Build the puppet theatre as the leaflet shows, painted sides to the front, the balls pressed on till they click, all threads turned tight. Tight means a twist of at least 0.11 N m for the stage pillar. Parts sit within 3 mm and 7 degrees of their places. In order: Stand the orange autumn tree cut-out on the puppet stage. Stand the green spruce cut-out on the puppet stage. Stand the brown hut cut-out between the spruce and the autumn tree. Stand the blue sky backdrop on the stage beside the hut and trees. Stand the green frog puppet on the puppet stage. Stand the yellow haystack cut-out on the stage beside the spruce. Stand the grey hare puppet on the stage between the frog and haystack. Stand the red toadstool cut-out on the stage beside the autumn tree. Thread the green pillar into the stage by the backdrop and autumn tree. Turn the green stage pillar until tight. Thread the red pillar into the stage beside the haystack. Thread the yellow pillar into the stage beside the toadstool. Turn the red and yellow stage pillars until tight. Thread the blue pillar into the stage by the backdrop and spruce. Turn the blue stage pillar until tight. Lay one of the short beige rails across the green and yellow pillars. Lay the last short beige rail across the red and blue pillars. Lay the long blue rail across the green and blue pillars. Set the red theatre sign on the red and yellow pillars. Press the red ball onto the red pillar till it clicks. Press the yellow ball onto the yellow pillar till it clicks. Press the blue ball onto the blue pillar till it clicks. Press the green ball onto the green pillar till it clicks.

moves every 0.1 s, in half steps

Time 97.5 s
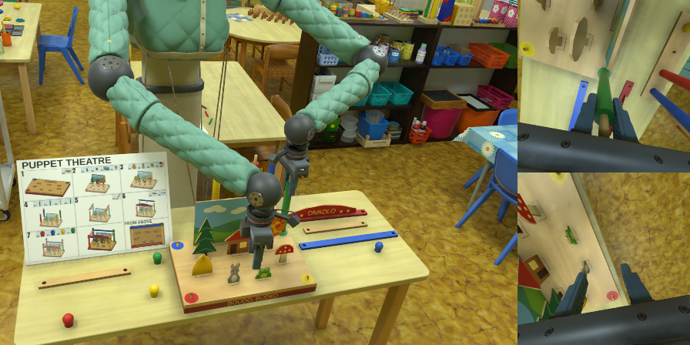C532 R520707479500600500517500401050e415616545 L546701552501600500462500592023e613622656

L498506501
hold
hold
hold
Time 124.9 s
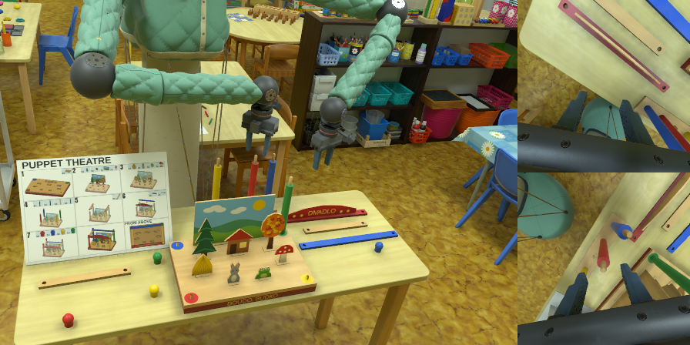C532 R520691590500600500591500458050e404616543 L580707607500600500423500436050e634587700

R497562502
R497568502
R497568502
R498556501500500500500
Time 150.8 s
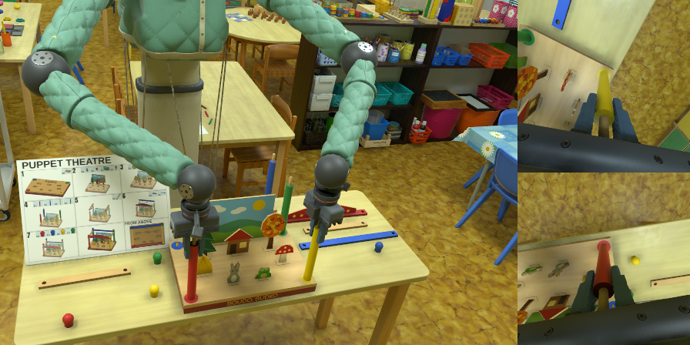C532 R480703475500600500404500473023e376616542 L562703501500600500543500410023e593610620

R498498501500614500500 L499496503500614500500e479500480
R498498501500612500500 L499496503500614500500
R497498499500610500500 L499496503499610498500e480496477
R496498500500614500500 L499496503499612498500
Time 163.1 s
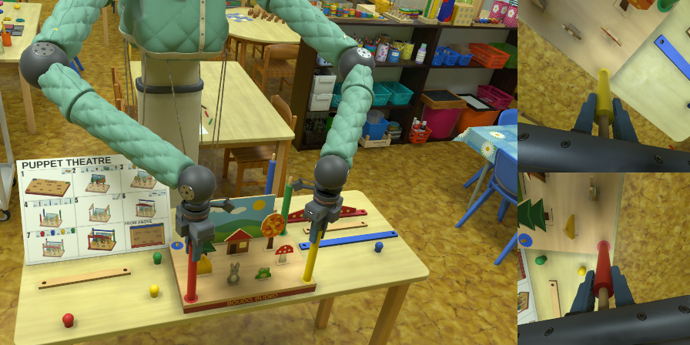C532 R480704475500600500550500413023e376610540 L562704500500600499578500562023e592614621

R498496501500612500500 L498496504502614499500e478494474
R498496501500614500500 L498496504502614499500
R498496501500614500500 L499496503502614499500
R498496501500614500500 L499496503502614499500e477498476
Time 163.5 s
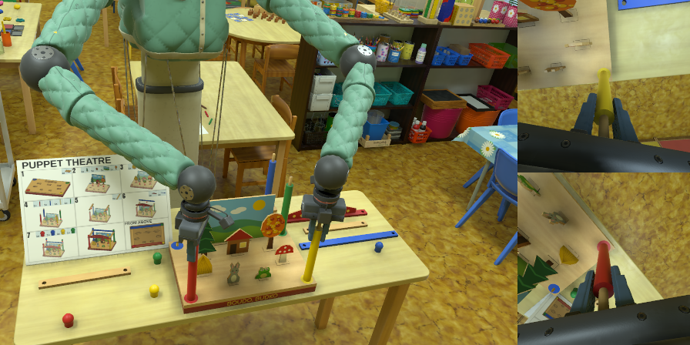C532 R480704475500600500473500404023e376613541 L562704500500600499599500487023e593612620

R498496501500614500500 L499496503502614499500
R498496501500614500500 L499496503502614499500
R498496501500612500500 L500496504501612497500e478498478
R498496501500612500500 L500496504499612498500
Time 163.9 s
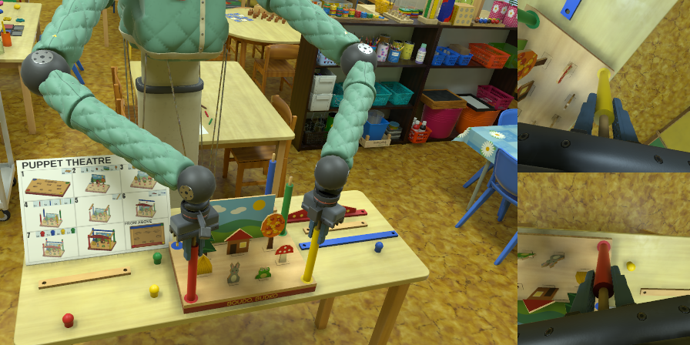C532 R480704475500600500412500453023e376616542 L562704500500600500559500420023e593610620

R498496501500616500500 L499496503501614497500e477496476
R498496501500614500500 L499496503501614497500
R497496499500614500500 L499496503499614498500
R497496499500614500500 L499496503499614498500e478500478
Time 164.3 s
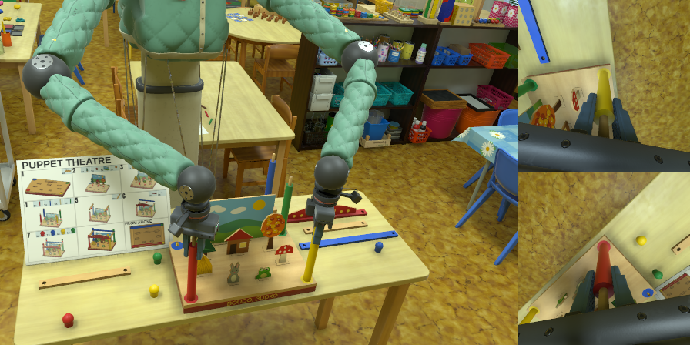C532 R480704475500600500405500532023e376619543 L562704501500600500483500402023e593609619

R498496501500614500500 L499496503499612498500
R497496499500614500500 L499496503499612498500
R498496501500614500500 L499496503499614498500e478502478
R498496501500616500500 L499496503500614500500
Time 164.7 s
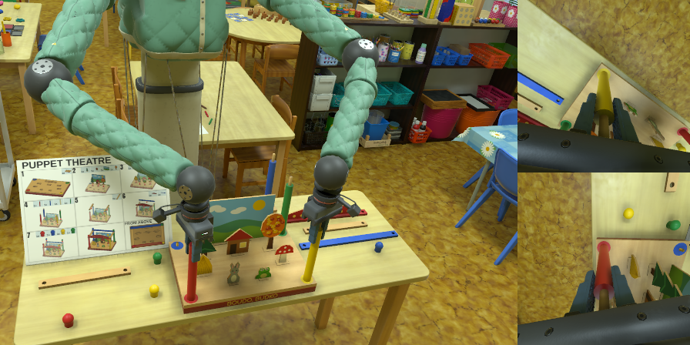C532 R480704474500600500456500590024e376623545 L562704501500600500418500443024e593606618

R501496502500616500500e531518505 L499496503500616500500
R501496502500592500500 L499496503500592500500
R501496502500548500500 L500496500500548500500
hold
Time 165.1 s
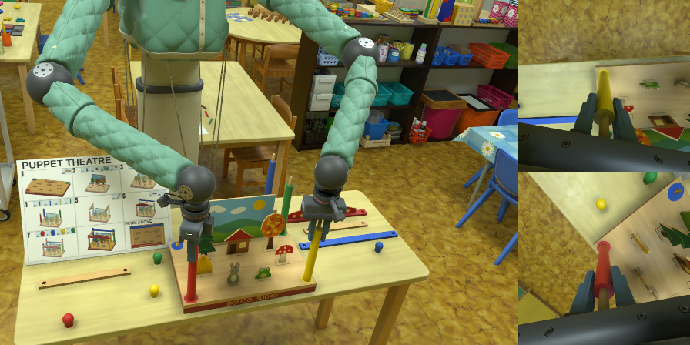C532 R480704475500600500515500599023e376625546 L562704501500600500400500499023e593606618

hold
hold
R498498501500502500521 L499496503500502500521
hold
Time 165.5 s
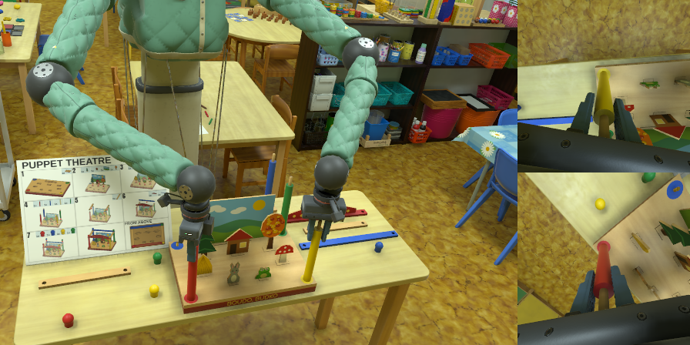C532 R480704475500600500516500599023e376625546 L562704501500600500400500500028e593606618

hold
hold
hold
hold
R498484504 L499484503
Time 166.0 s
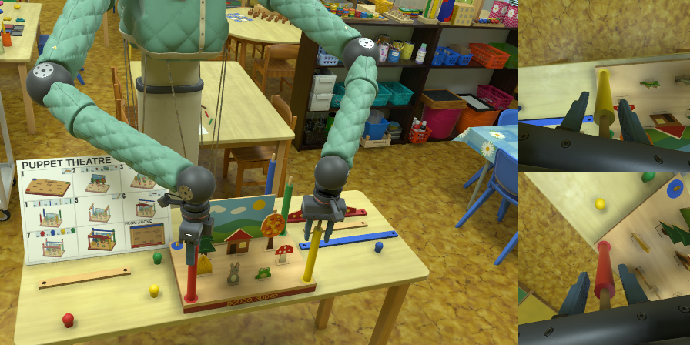C532 R480704474500600500516500599044e376625546 L562704501500600500400500501044e593606618

R499466503 L499466503
R499436503 L499438503e494476485
R500410504500498500500 L498410504
R505394516500490500500 L502396511500494500500
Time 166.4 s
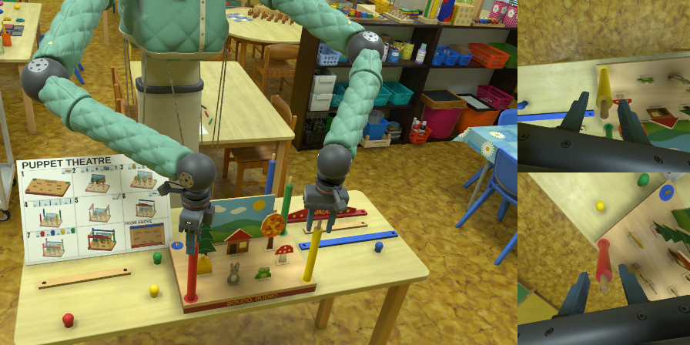C532 R480693475500600500516500599044e373620544 L562693501500600500400500501044e596599619

R514400536500476500500 L509410527500482500500
R525416559500460500506 L519436549500466500506
R533436578500448500500 L531466570500450500500e536492542
R540456590501440502500 L539496584500442500500e539502551
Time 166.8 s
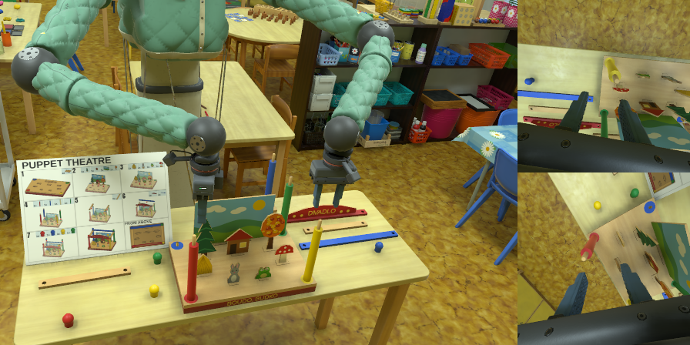C532 R485676485501600500490500600050e370614542 L566679510500600499402500478050e606593628

R542466593501436502500 L540518590501438502500e538512557
R542478596500434500500 L539534591501436502500e534522559
R539486595500434500500 L537542587502436499500e529526557
R540492597502434499500 L538550589502436499500e526528557
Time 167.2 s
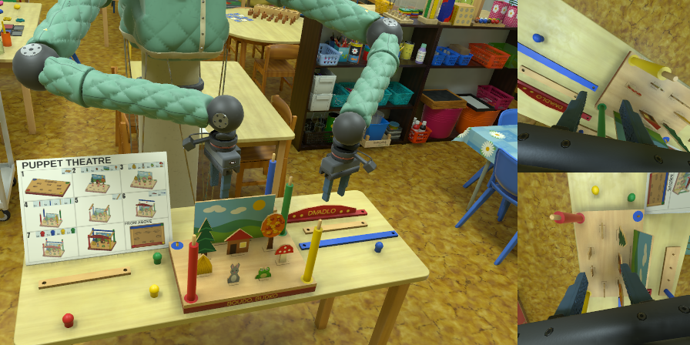C532 R494671504500600499447501585050e372612541 L575685527500600500422500438050e616595644

R539492595502434499500 L536552586500438500500e522528554
R539496595500434500500 L536554586500438500500e519528553
R539498595500434500500 L535556584500440500500e517530553
R539500595501434502500 L535560584501440502500e514530552
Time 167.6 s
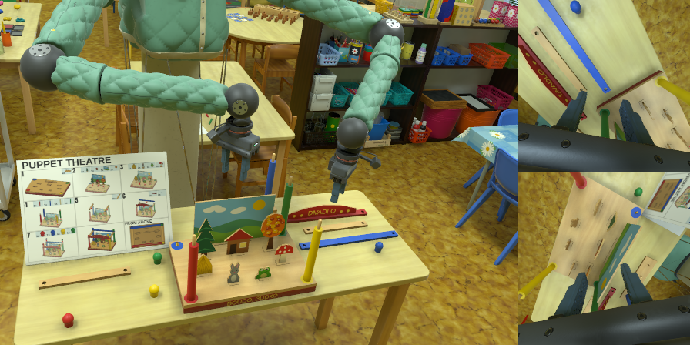C532 R503670524500600499414500551050e377612541 L583697545500600500456500410050e622599659

R539504595501434502500 L534562582500440500500e511530547
R540506597500434500500 L533566580500442500500
R539506595502436499500 L531568577500444500500
R538506598502434499500 L532574576500446500500
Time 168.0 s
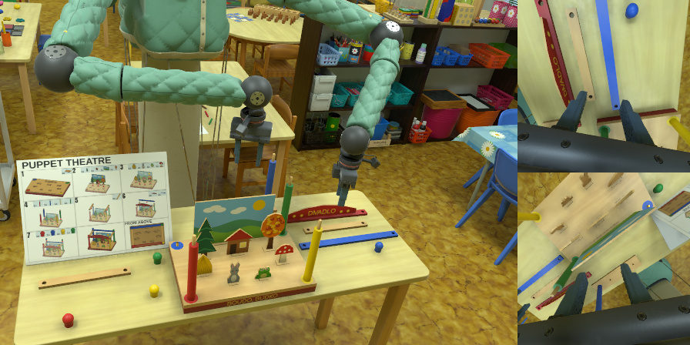C532 R512672543500600500400500505050e385612540 L591711561500600500497500400050e626603672

R539506595500434500500 L527578570500450500500
R538508594500434500500 L521578557500460500500
R541510594502434499500 L515576542500470500500e490534499
R539512595502434499500 L510564525500482500500
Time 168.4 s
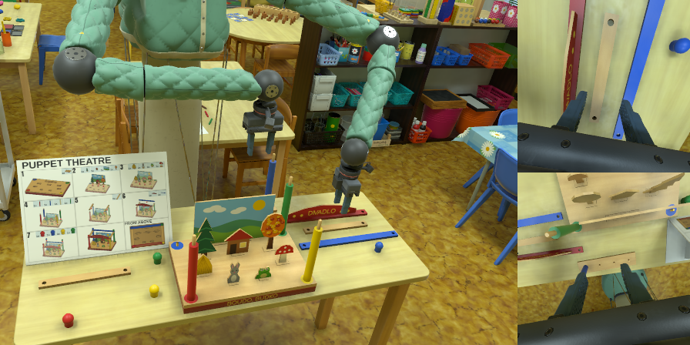C532 R520674561500600499407500464050e397612541 L596726572500600500524500403050e626609679

R537512592500436500500 L504544511500492500500
R539516595500436500500 L499526505
R539520595500436500500e578500515
R535524588500440500500
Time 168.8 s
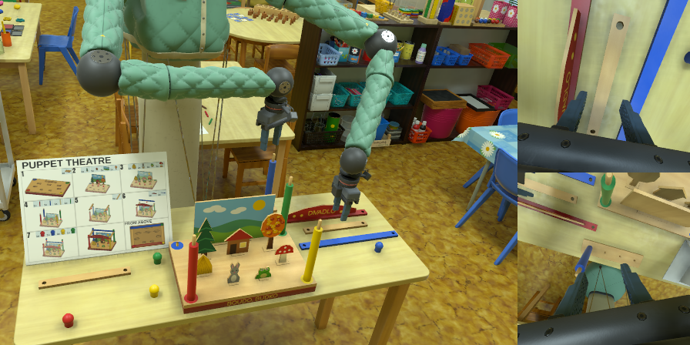C532 R530678582500600500438499422050e411612543 L597736575499600500530500405050e625612679

R531528577502446499500
R522536561502460499500
R511536535500476500500
R505526516500490500500
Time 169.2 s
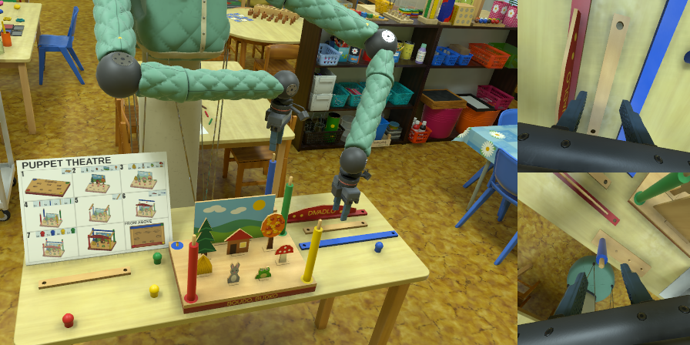C532 R536686595499600500463500407050e420615546 L597735575499600500530500405050e625612679

R499514505
hold
hold
hold
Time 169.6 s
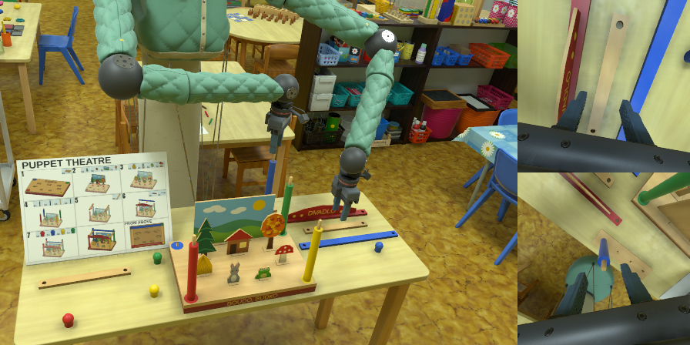C532 R536688595499600500464500407050e421616546 L597735574500600500530500405050e625612679

hold
R498498501 L498498501
R498510501
R497530502499500498500
R495552503
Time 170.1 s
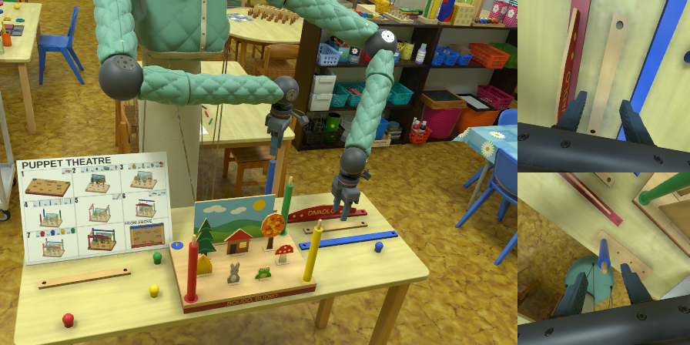C532 R536691595500600500464500407050e421617547 L597735574499600500530500405050e625612679

R494564501
R497568502
R498564501
R499548503
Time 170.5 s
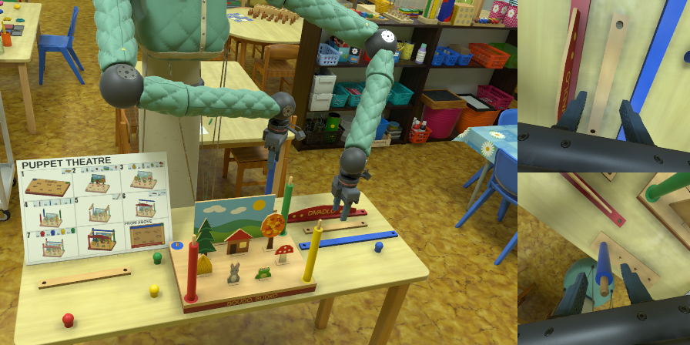C532 R536704595500600500464500407050e420624550 L597735574499600500530500405050e625612679

R498530501
R497514502
hold
hold
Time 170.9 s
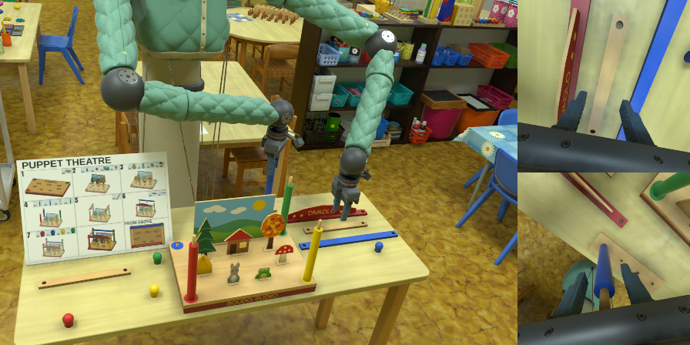C532 R535709595500600500464500407050e420627551 L597735574499600500530500405050e625612679

R498496501502500499460
R498496501502500499460
R498496501500500500460
R498496501499498498477
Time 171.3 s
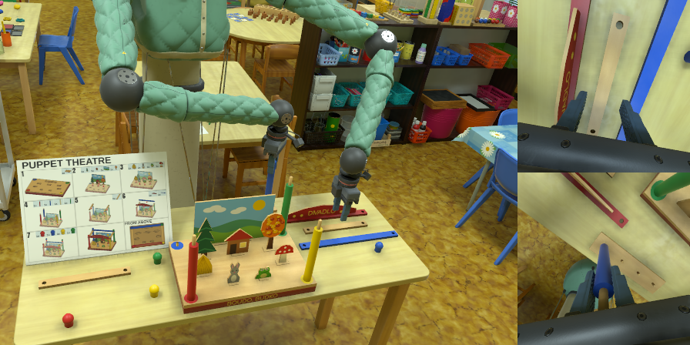C532 R535709595500600500464500407023e420627551 L597735574499600500530500405050e625612679

hold
R497498502500500500500
hold
hold
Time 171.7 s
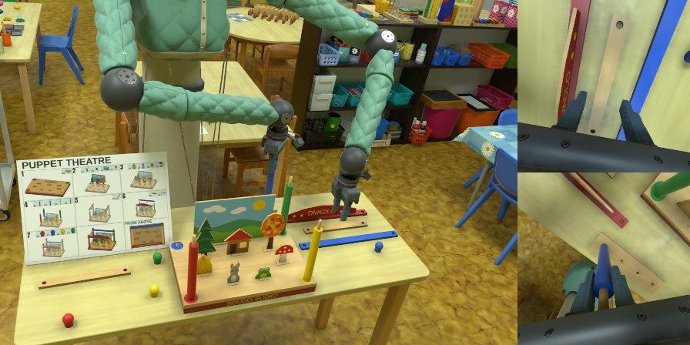C532 R536709595501600500465500406023e420627551 L597735574499600500530500405050e625612679

R498478501
R496458500
R490436499500494500500
R477428497500486500500
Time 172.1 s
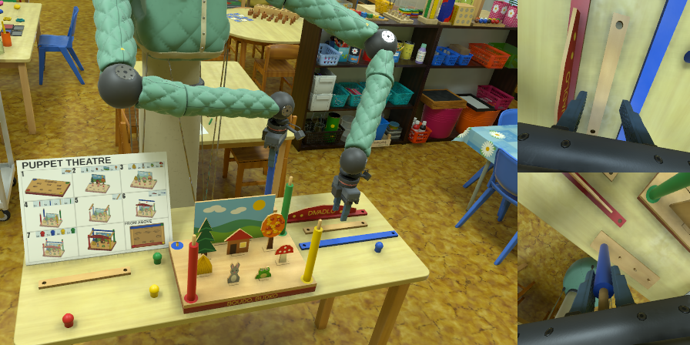C532 R535701595501600500467500405023e419623549 L597736574499600500530500405050e625612679

R455426489500468500500
R432440482500450500500
R418454478500438500500
R414466476500434500500
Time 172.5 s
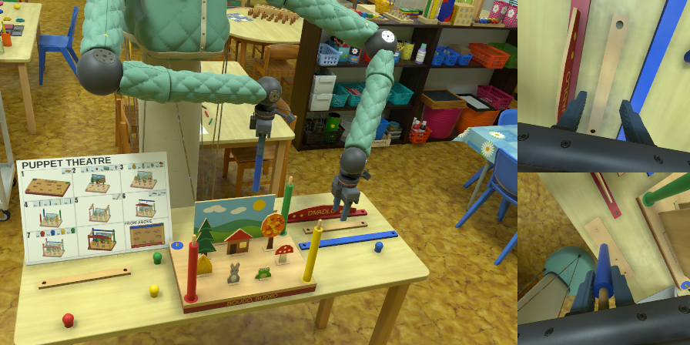C532 R523690592501600500497500400023e409612542 L597735574499600500530500405050e625612679

R415476473500432500500
R415480468501430502500e430446476
R419486468501432502500
R421486463498430501500
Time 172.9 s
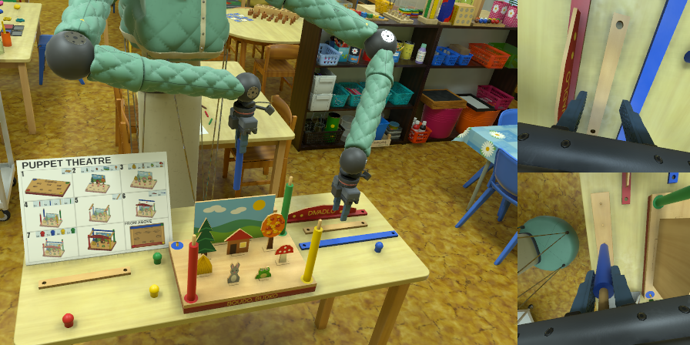C532 R504686585501600500550500413023e393601537 L597735574499600500530500405050e625612679

R421490460500432500500
R427492457500432500500
R428494452500428500500
R434496446498428501500e442458496
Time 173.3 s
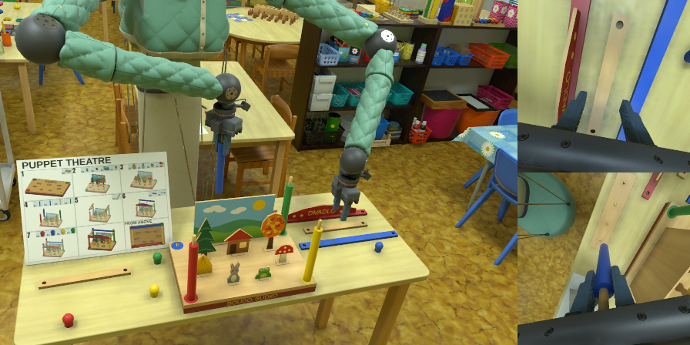C532 R490685575501600500585499448023e377593536 L597735574499600500530500405050e625612679

R437496439501428502500e448454498
R443496438501428502500
R449498435500430500500
R453500430499430498500
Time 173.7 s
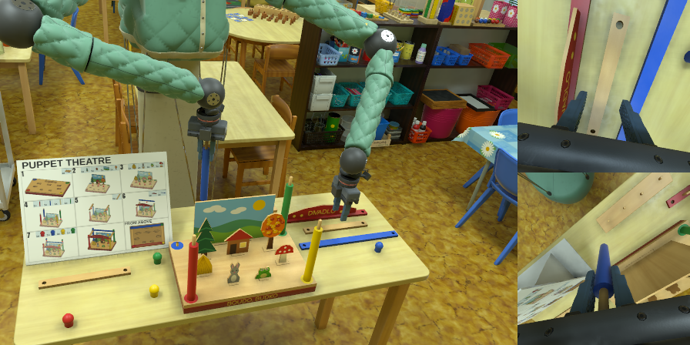C532 R480685564500600501599500489023e365584536 L597735574499600500530500405050e625612679

R454502425500430500500
R459502425498430501500
R463504420498430501500e480478502
R466506421500432500500e485480502
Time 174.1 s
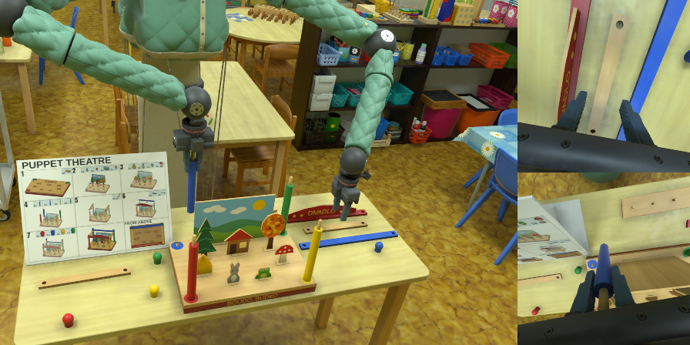C532 R470687546500600500590500544023e356578537 L597735574500600500530500405050e625612679

R468510417500432500500
R469518419500434500500
R473524430498444501500
R479530443498454501500
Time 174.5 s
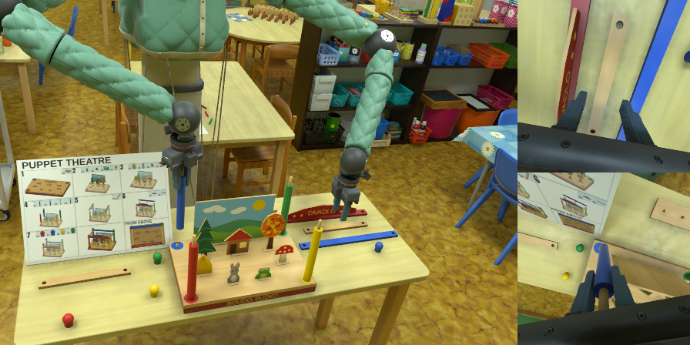C532 R465691530499600500563500577023e353577538 L597735574499600500530500405050e625612679

R487534466499470498500
R494532485499486498500
R496520498
R498506501
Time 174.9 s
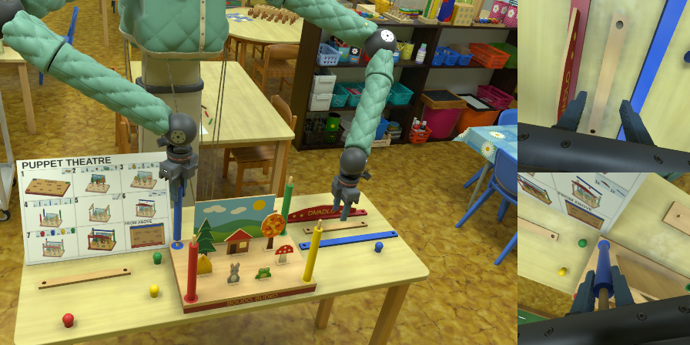C532 R464697526500600500555500583023e353580538 L597735574499600500530500405050e625612679

R498498501500500500500
hold
hold
R498504501
R498510501
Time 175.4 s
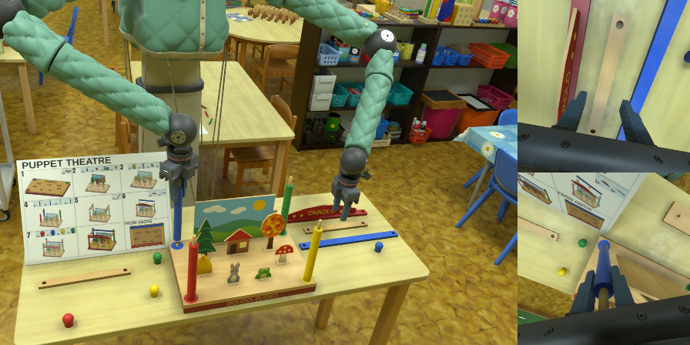C532 R464697526499600500555500583023e354580538 L597735574499600500530500405050e625612679

R498512501
R498508501
R498506501
R497504502
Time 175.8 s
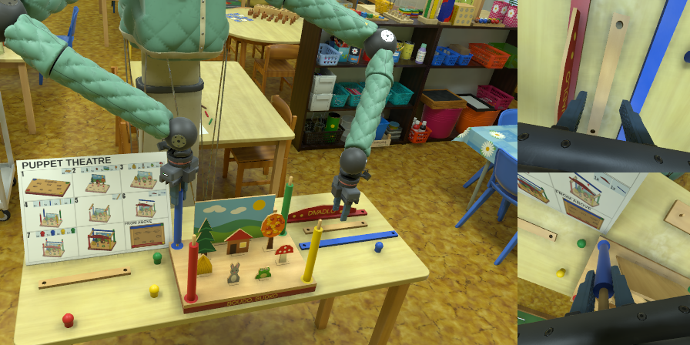C532 R464700526499600500555500583023e354582538 L597735574499600500530500405050e625612679

R497506502
R497508502
R497510502
R498506501
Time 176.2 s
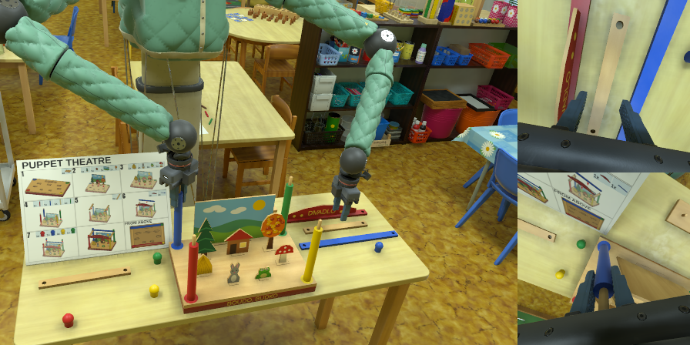C532 R464702526499600500555500583023e355583538 L597735574499600500530500405050e625612679

R498502501e519502496
Re519502496
hold
hold
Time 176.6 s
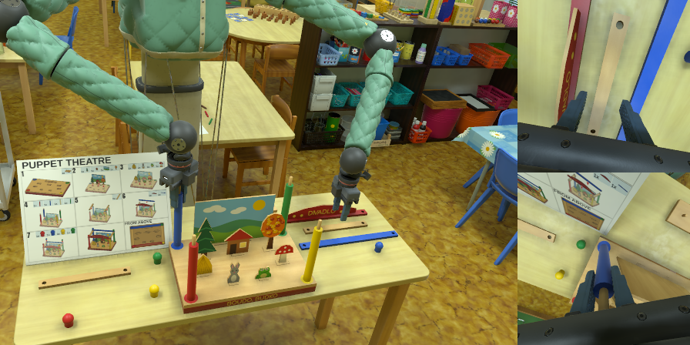C532 R464702526499600500555500583023e356582538 L597736575499600500530500405050e625612679

R498500501500544500500
R498502501500590500500
R498502501500614500500
R497502502500616500500
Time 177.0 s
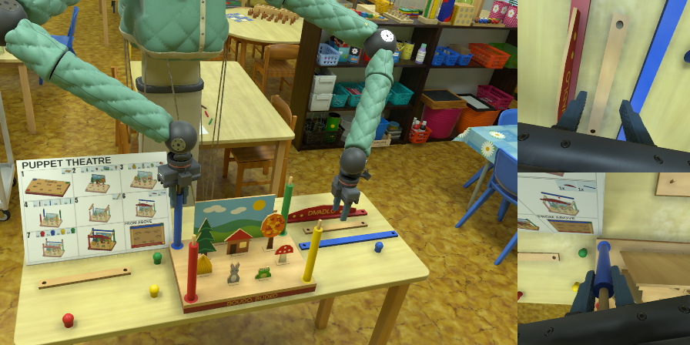C532 R464702526499600501588500547023e354585538 L597735574499600500530500405050e625612679

R497502502498618501500e504526502
R498502501498616501500
R498502501498614501500
R497500502498614501500e502528503
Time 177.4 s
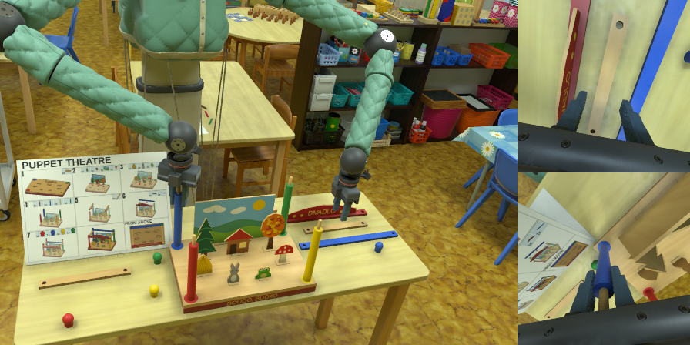C532 R464702526500600501594500467023e352589540 L597735574499600500530500405050e625612679

R497500502498616501500
R497500502498616501500
R497500502498616501500e505528504
R497500502500616500500
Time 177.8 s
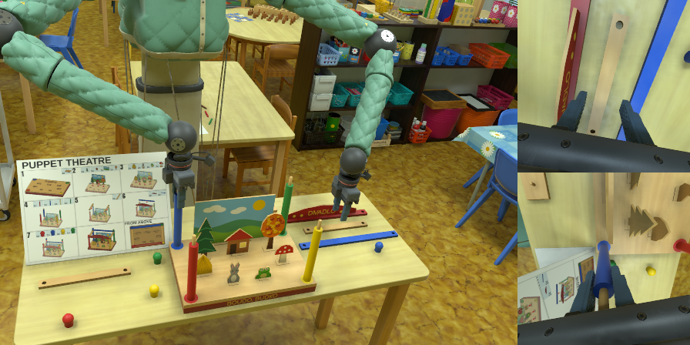C532 R464702526500600500549500413023e350594541 L597736574499600500530500405050e625612679

R497500502500616500500
R497500502500616500500e503530505
R497500502500616500500
R497500502500616500500
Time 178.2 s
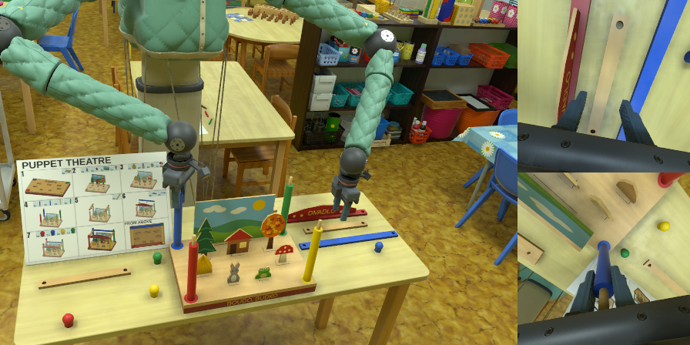C532 R464703526500600500460500409023e348599542 L597735574499600500530500405050e625612679

R497500502501616502500e506532506
R497500502501616502500
R497500502500616500500
R497500502500618500500e507532508
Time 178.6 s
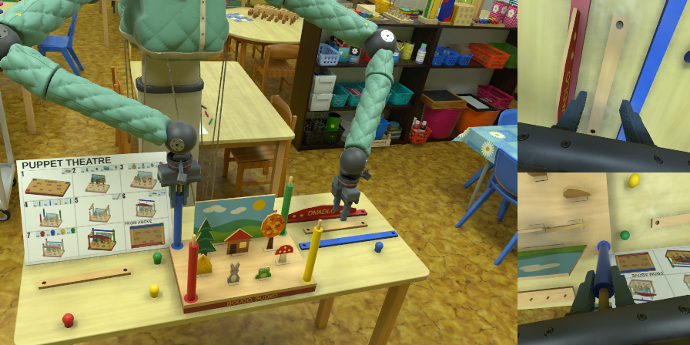C532 R464703526500600500405500468023e346604545 L597735574499600500530500405050e625612679

R497500502501614502500
R498500504500616500500
R498500504500614500500e507532508
R497500502500618500500
